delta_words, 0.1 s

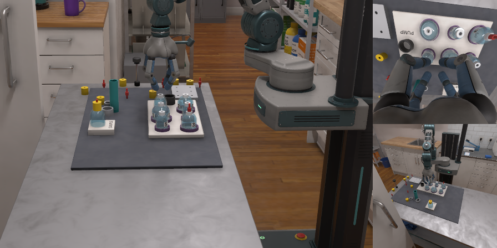R -72 613 1852, 1 100 -1, -59 0 -81, 33, tips 0 -26 157, 26 0 158, 0 26 158, -26 0 158. Camera 743, 1 38 93, 100 -2 0

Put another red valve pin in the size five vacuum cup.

R left 32 down 12 away 45 tipaway 0 open 1t500500500i500500500m500500500r500500500
